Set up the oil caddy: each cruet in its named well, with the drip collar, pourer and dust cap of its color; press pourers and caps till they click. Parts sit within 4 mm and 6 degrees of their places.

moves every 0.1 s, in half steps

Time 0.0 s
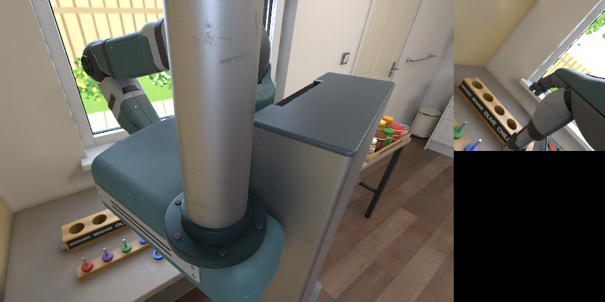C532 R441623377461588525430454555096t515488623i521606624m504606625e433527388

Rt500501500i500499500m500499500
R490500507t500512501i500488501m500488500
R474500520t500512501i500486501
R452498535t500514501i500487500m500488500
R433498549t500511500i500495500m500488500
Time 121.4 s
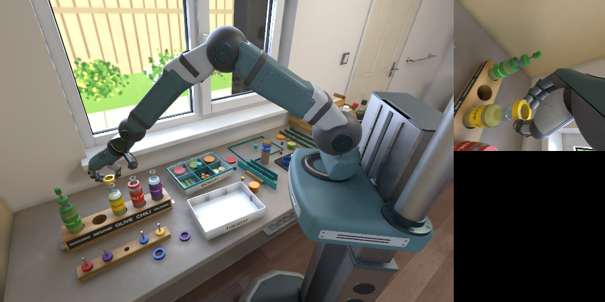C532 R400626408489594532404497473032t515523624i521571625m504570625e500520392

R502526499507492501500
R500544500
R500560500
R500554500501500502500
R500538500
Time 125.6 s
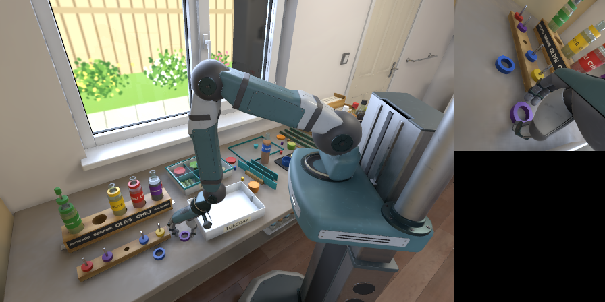C532 R463679392500600500401500513042t515520624i521576625m504578625e491538392

Ri500501500
hold
hold
hold
R500500500t500506500i500494500m500495500
Rt500512500i500488500m500489500
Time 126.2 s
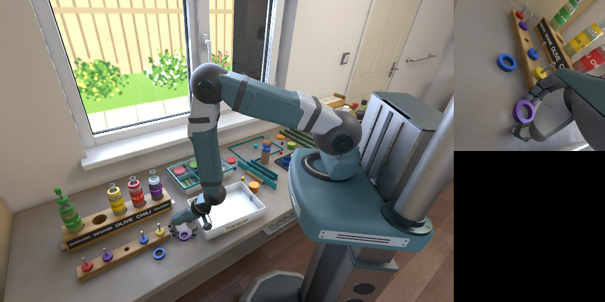C532 R463680392500600500401500513041t515519624i521574626m504575625e490539392

Rm500489500
Rt500503499i500498499m500501500
Rt501508498i500496498m500502499
Rt501515497i500493498m500499499
R500498500t501514497i500491498m500497499
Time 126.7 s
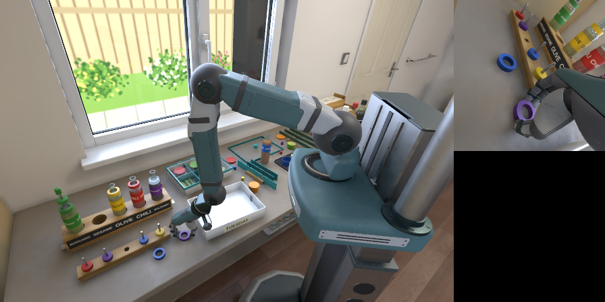C532 R463680392500600500401500513033t515524624i521571625m504572625e490539392

R500488500t501509498i499492498m500496499
R500474500
R499452503
R498432505i500493499
R492410511500502500500
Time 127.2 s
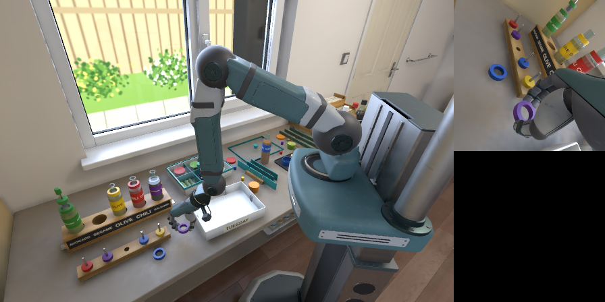C532 R463668393500600500401500513033t515523624i521570625m504571625e494529392

R485394519500504500500
R476390528500506500500t502511498
R468394538499508498500t502512497i499492498
R459404552499510498500t502511498
R450414561500512500500t501510499i499493499
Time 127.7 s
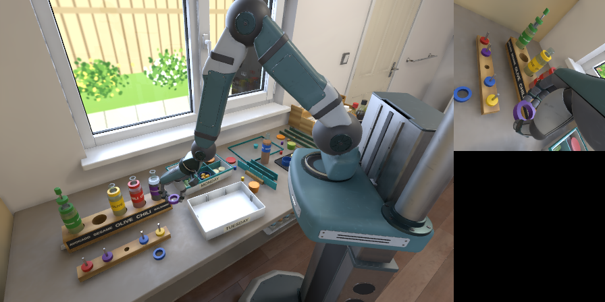C532 R454640402500600500402500520033t515523624i521570625m504571625e512506394

R442426571500512500500
R436438578500512500500t501510498
R434446582500512500500
R435452581500512500500
R445462570501510502500
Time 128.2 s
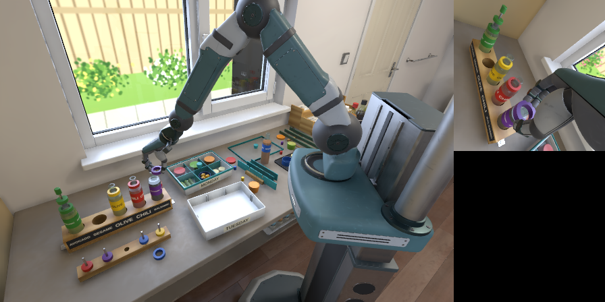C532 R436624422501600500405501531033t515523624i521571626m504571625e517502399

R458472554501506502500
R470486539500504500500m501498500
R481498525500502500500
R493502512
R498500505501500502500m500497499
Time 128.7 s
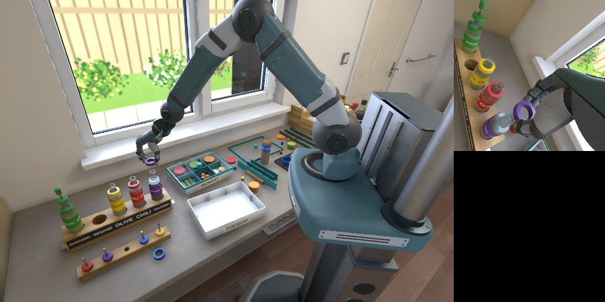C532 R430622429501600500406501534033t515523624i521571626m504572625e515505402

hold
hold
R499510498
R500518496
R500528496
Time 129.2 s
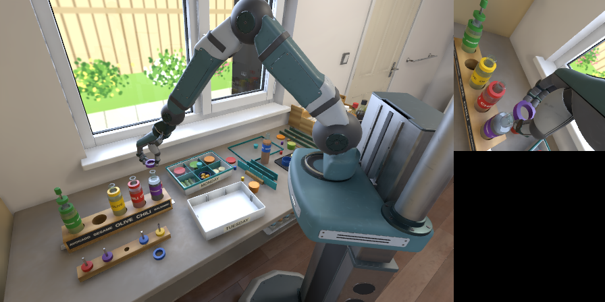C532 R430624429500600500406500534033t515523624i521571626m504572625e514506403

R501534497
R500530500
R500522500
R500520500
R500526500
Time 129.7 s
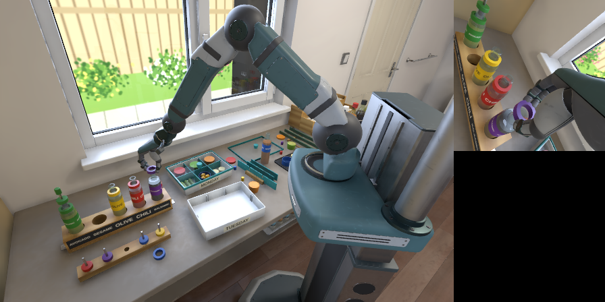C532 R430632429500600500406500534033t515523624i521571626m504572625e511510404

R500536500
R500540500
R500536500
R500524500
hold
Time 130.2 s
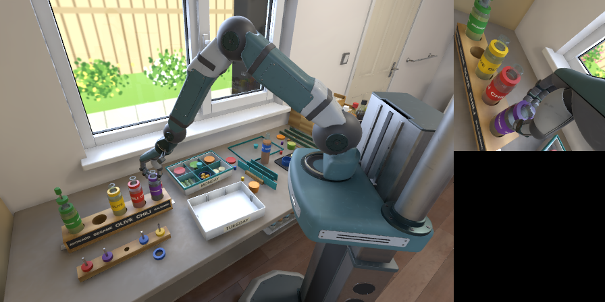C532 R430640429500600500406500534033t515523624i521571626m504572625e506515405

R500502500
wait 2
Rt500505499i500496499m500499500
R500498500t500499500i500499500m500499500
R500496500t500498500i500502500m500502500
R500494500t500496500i500505500m500505500
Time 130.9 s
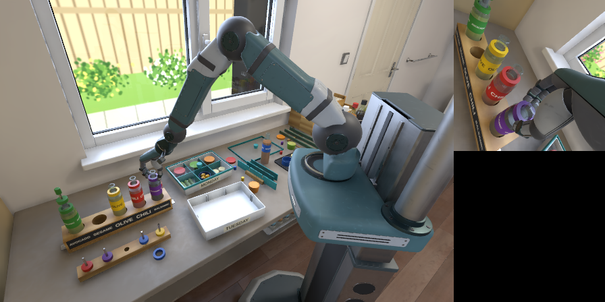C532 R430640429500600500406500534036t515521624i521572626m504572625e506515405

R500478500t500490500i500512500m500511500
R504458503t500487500i500513500m500512500
R520440513500504500500t500491500m500508500
R542436526500508500500i500503500
R571452545500514500500
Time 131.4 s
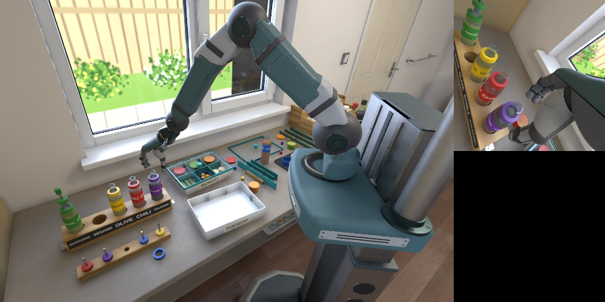C532 R434628432500600500407500537061t515509624i521585626m504585625e514507405

R598472563500520500500
R609484571499524498500
R612490574499526498500
R615496575500528500500
R616498576498532501500
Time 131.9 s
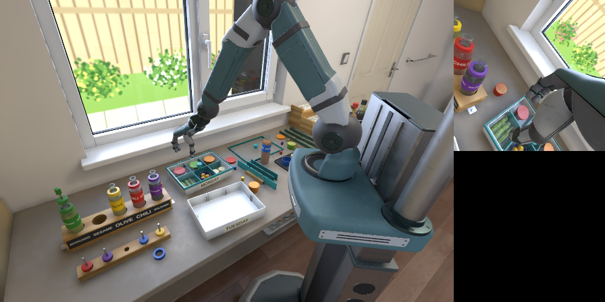C532 R462624450499600499417500556061t515509624i521585626m504585625e528498410

R617500578496538502500
R616502576496540504500
R613504576496542506500
R612504574496542506500
R611504575496544506500
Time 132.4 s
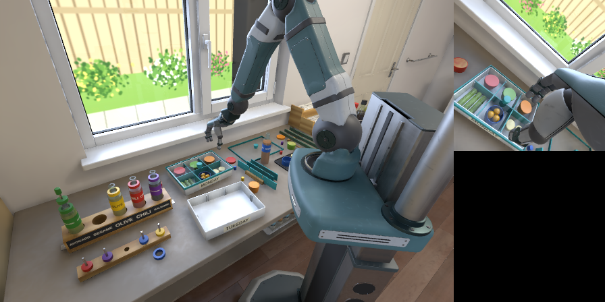C532 R490624470493600496443499582061t515509624i521585626m504585625e541495418

R612504572495544507500
R612504572497544508500
R614504573497542508500
R617504574498542505500
R620504575498542505500
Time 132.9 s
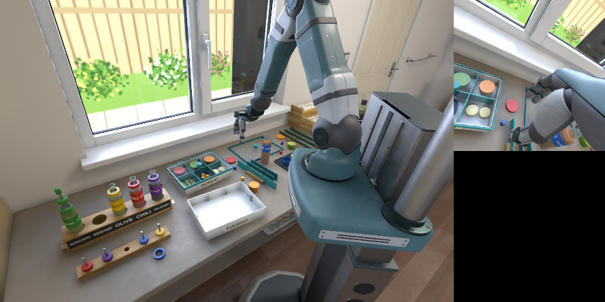C532 R518625489484599497480500598061t515509624i521585626m504585625e552495426

R620506575500538504500
R620506575501534502500
R620504575501532502500
R615506570500528500500
R599510560502522499500
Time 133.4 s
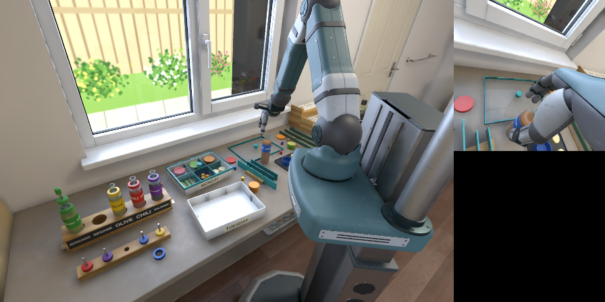C532 R547626509481598502511501599061t515509624i521585626m504585625e564499434

R579512548502516499500
R554514531500510500500
R531514518500506500500
R515510508
hold
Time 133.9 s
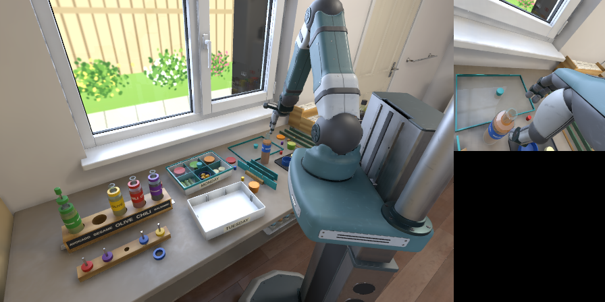C532 R559629517481598503520500598061t515509624i521585626m504585625e568503440

R502500499
hold
R500502500t500503500i500497499m500497500
R490512503500498500500t500506500i500499500m500499500
R479528504500496500500t500502500i500498500m500498500
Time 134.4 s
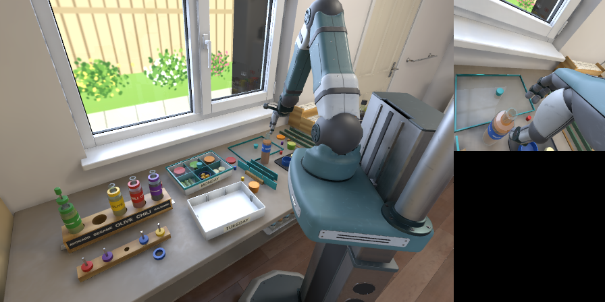C532 R558630517481598504520500598057t515511624i521583625m504584625e568504440

R479554504500496500500
R487574502
R496576502500498500500
R500566500
R499546498
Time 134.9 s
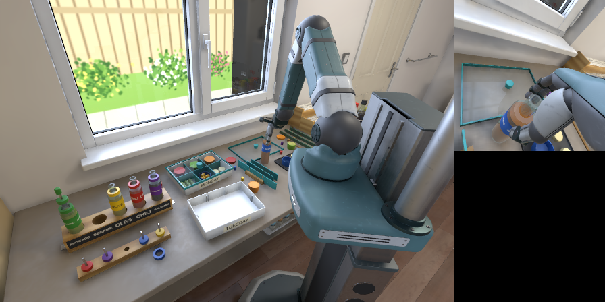C532 R556648518482598503517501598056t515511624i521582626m504583625e566516451

R499528498
R500512500
hold
hold
Rt500506500i500494500m500494500
Rt500512500i500488500m500488500
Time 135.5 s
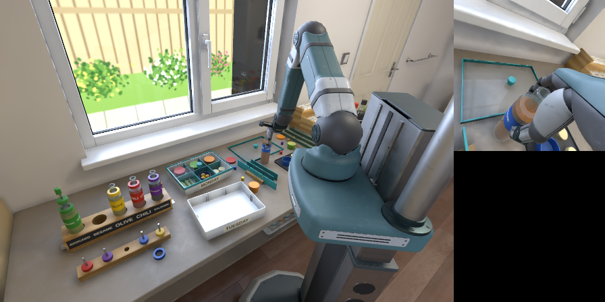C532 R555651517482598503518500598054t515512624i521581626m504581625e566519453

Ri500488500m500488500
Rt500502500i500498500m500500499
Rt501510498i500495498m500501499
Rt502519496i500489497m500498499
R500498500t502522495i500486497m500494499
